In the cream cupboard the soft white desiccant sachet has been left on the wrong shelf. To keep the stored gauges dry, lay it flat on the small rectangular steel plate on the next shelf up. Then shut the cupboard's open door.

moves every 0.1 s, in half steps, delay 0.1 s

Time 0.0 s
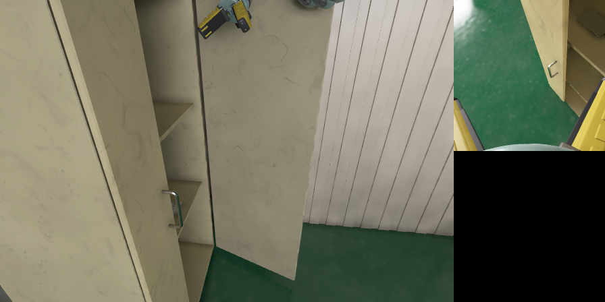C527 R496504415457565437423510563087e557482437

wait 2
R500502500499502498500
R499504502497506495500
R498508501496510491500
R498510501496514486500
R497512503494520484500e498506493
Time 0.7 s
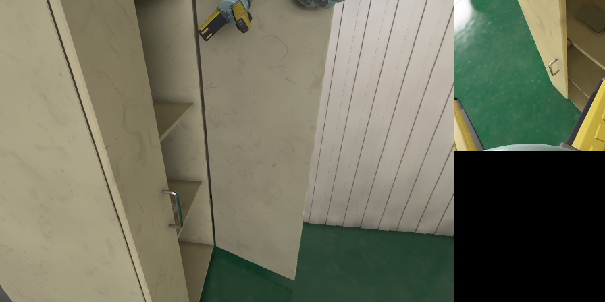C527 R496505415457566438427515566087e557482437

R498516506493524479500e499508489
R496520505492528477500e498508491
R496522507491532474500e500506492
R496522507491536473500e500506492
R498524508490540470500e499506489
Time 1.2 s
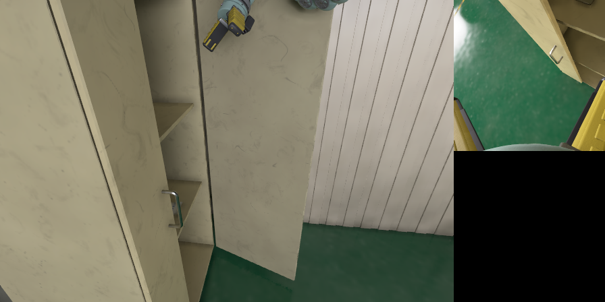C527 R495510416456570443450533580087e556483435

R498526508488544468500e499506489
R497528510487548467500e499508487
R497530512487552467500e501508488
R499530512485556466500e502508486
R501530513485558466500e502508486
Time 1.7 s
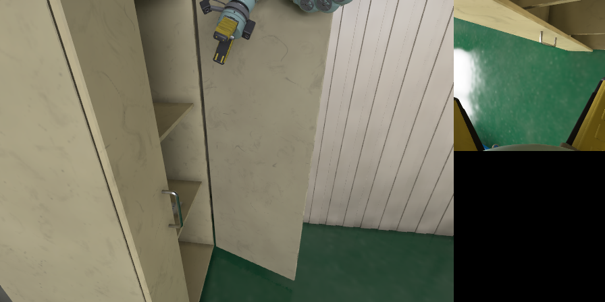C527 R494517419456577453497551586087e556485432

R501530513487560467500e502506486
R502530515486562469500e502508486
R502530515485564471500
R504530516485568471500
R504528516485568473500
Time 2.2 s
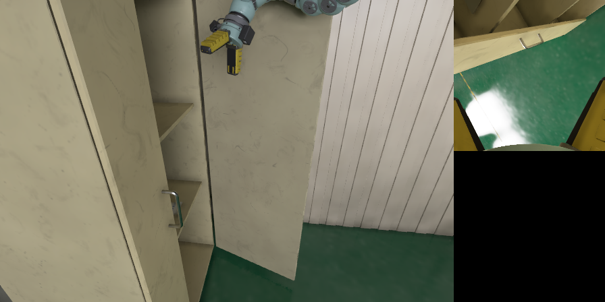C527 R495524422456583467554554564087e557487429

R506526516486568475500
R505524518487568480500
R505522518487568482500e506506485
R506520516488568484500e506504487
R508518517489566487500e506504487
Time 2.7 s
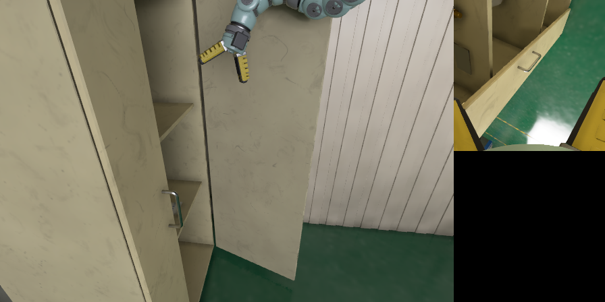C527 R496531427457588482588545512087e557489424

R508516517489564488500e506506485
R508514517490562491500e506504487
R506512514491558493500e506504487
R506512514491556495500e506504487
R506510514492552498500e505504489
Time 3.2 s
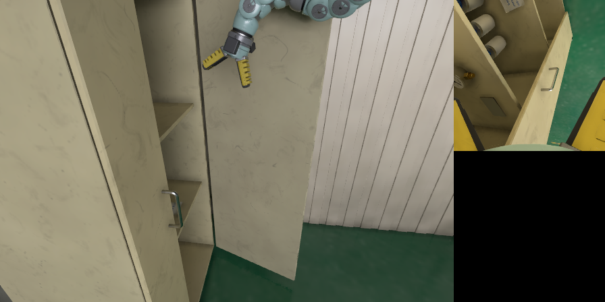C527 R498535431459591497584537460087e559490421

R506508514494548500500e507504490
R507506512494544500500e507502491
R505506510494540500500e505502491
R504504509495536503500e505502491
R504504507495530503500e504502493
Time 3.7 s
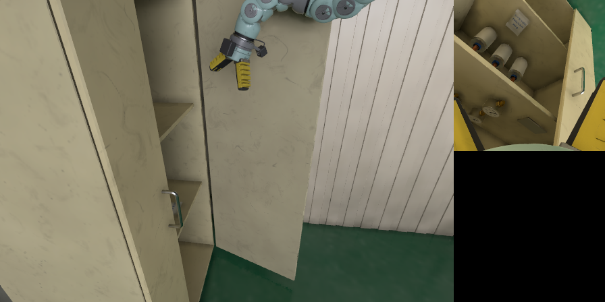C527 R499537434460591507561533428087e560491419

R504502507498526501500
R503500505498520501500
R501500502498516501500e502500499
R501500504499510502500
R501500502500506500500
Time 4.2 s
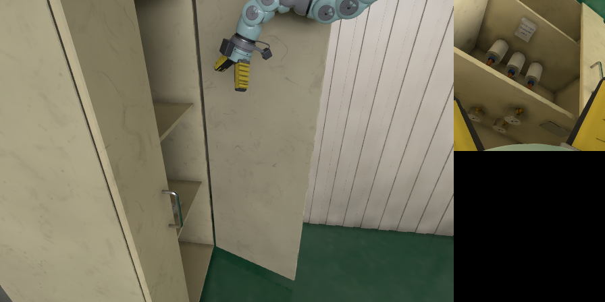C527 R500537435460591512546531417087e561492417

hold
R500500500
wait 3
R500506500e502506501
R500514500e502514501
R500524500e502524501
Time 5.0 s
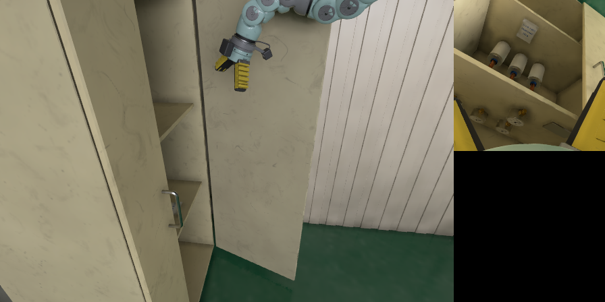C527 R500537436460591513544531416087e561492417

R500532500e500532500
R500542500e500540500
R500550500e502544501
R500556500e502548501
R500552500e501548498
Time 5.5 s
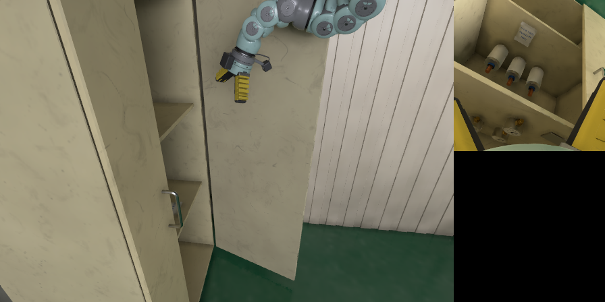C527 R500547436460591513544531416087e561501417

R500546500e501546498
R500542500e502544499
R500544500e502544501
R500544500e502544501
R500546500e500546500
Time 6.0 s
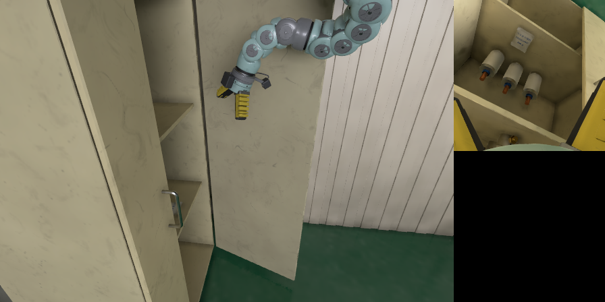C527 R500559435460591513544531416087e561513417

R500548500e501546498
R500544500e501544498
R500540500e502542501
R500544500e502544501
R500548500e500546500
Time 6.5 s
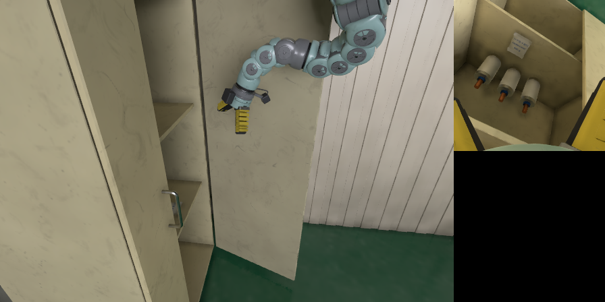C527 R500571435460591513544531416087e561524417

R500544500e500544500
R500544500e500544500
R500542500e500544500
R500542500e500544500
R500542500e500544500
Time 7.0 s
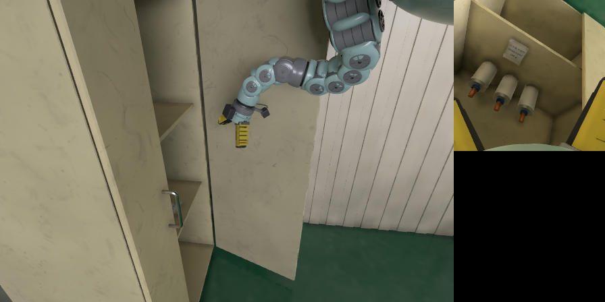C527 R500582435460591513544531416087e561536417

R500546500e500546500
R500548500e500546500
R500546500e500544500
R500542500e500542500
R500540500e500542500
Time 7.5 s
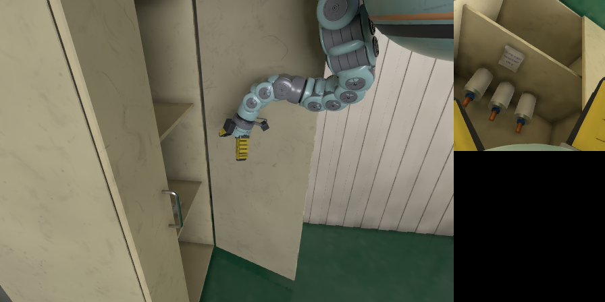C527 R500594435460591513544531416087e561547417

R500542500e500544500
R500542500e500544500
R500534500e500542500
R500524500e500532500
R500516500e500520500
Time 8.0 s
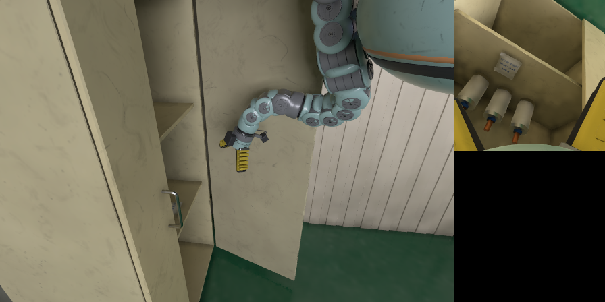C527 R500604435460591513544531416087e561558417

hold
hold
hold
hold
hold
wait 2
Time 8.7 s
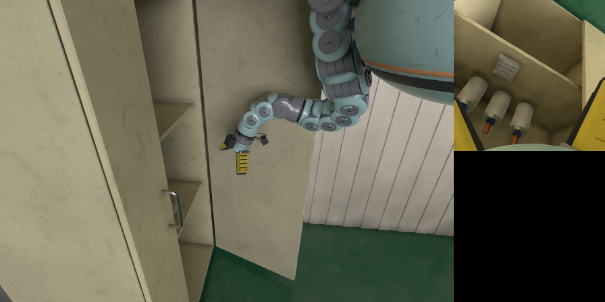C527 R500606435460591513544531416087e561561417

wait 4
R500506500
R500512500e500514500
R500522500e500524500
R500530500e500532500
R500538500e500538500
R500546500e500544500
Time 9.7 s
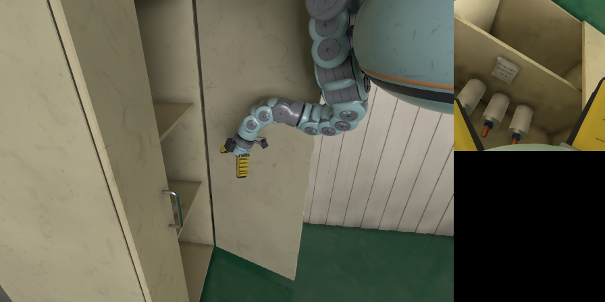C527 R500610436460591513544531416087e561565417

R500552500e500548500
R500556500e500548500
R500550500e500546500
R500544500e502544499
R500544500e500546500
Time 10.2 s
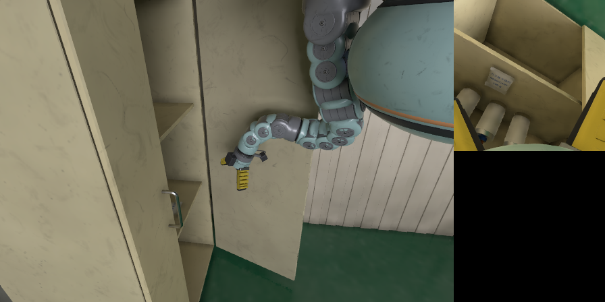C527 R500623435460591513544531416087e561576417

R500546500e500546500
R500548500e500546500
R500544500e500544500
R500544500e500544500
R500542500e500544500
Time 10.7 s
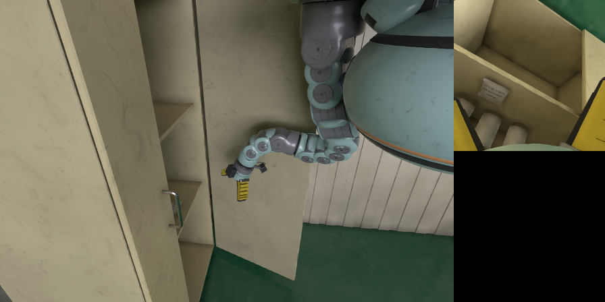C527 R500635435460591513544531416087e561588417

R500546500e500546500
R500548500e500546500
R500546500e500544500
R500540500e500542500
R500542500e500544500
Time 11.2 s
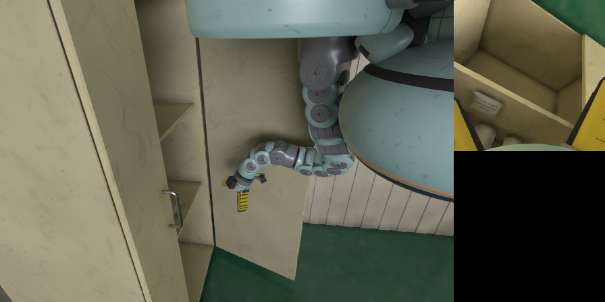C527 R500646435460591513544531416087e561600417

R500544500e500546500
R500544500e500546500
R500546500e500546500
R500548500e500546500
R500546500e500546500
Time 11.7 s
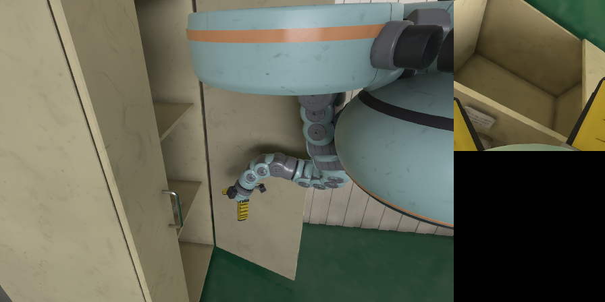C527 R500658435460591513544531416087e561611417

R500544500e500546500
R500544500e500546500
R500546500e500546500
R500548500e500546500
R500546500e500546500
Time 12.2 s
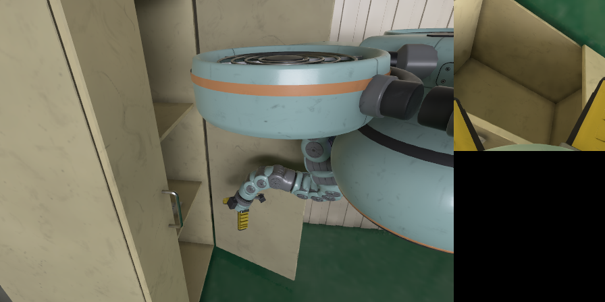C527 R500669435460591513544531416087e561623417

R500542500e500544500
R500536500e500542500
R500528500e500536500
R500520500e500526500
R500512500
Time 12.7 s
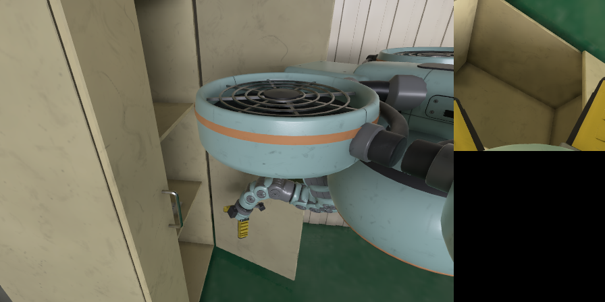C527 R500679435460591513544531416087e561634417

hold
hold
hold
hold
R481484507504492501500e490486526
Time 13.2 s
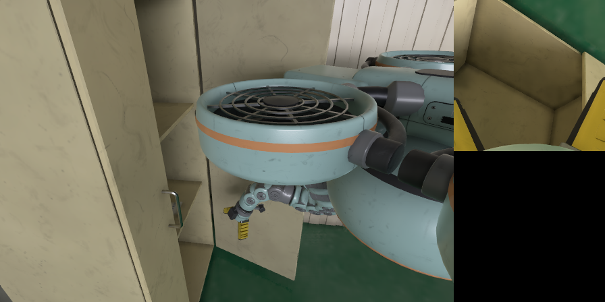C527 R500681435460591513544531416087e561635417

R462466516506482502500e472478546
R440448527510474501500e454472553
R431440530511470499500
R425436531512468501500
R425440531514466502500
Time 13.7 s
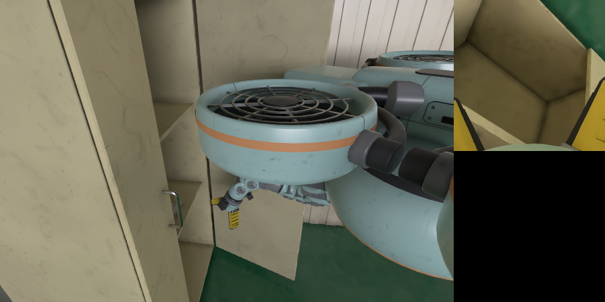C527 R488670441457590511559537428087e552630427

R427448531515466500500
R424456532515466500500
R422468532514466502500
R425482531516466502500
R427494531516468502500
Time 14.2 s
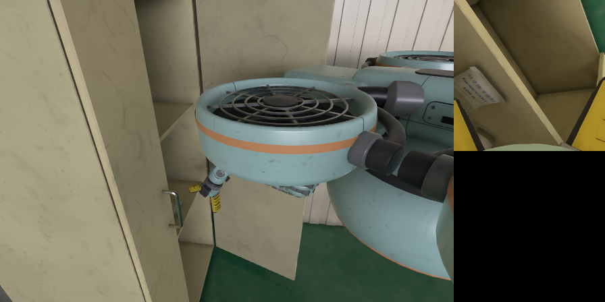C527 R470659448454588509575544451087e534622437

R429500532516468502500
R435506529516470502500
R440508527516474502500
R452510522512478501500
R462508516510482501500
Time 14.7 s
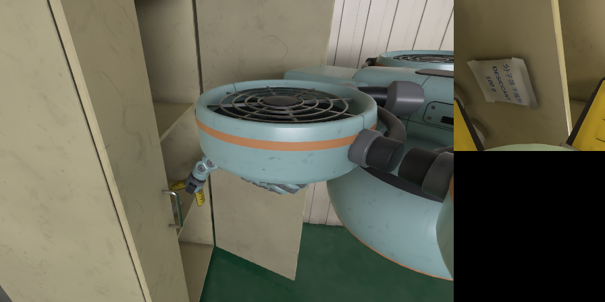C527 R451659456450586506584550482087e517618438

R478504510508490502500
hold
hold
hold
hold
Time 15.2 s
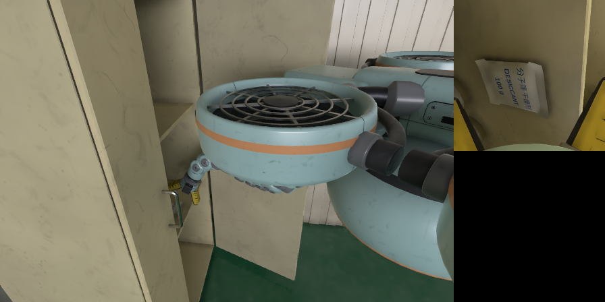C527 R447660457449586506585552489087e511617437

hold
R497522489499500496500
R493544475498500491500
R489556466499498489500
R488552468500498492500
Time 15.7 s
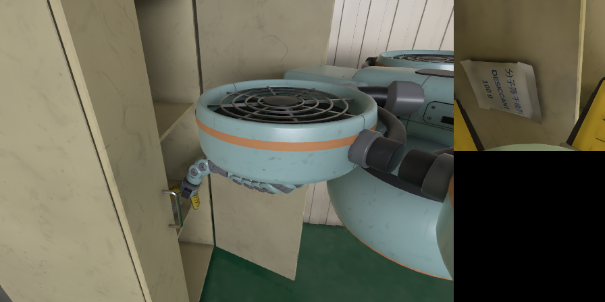C527 R446664455451587506586549489087e510619435

R490542476500500494500
R494532484500500494500
R496518491
hold
hold
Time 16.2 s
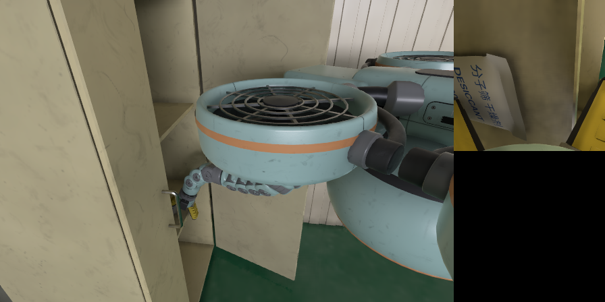C527 R444674449457590505589544489087e504621430

hold
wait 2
R500504500
R500508500
R500510500
R500510500
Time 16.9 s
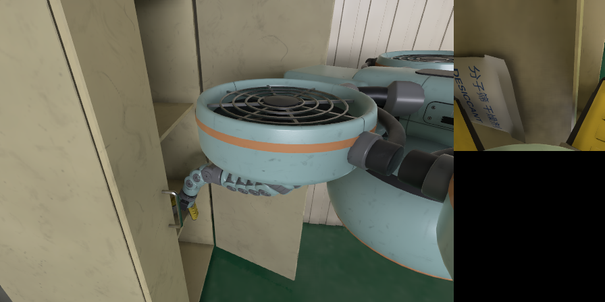C527 R444675449457590505589544489087e504621429

R500510500
R502510501
R502510499
R500500500
hold
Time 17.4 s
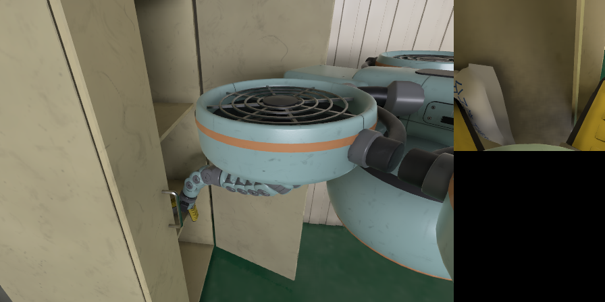C527 R444677449456590505589544489087e503621429

hold
hold
hold
hold
R507504498
R513506498
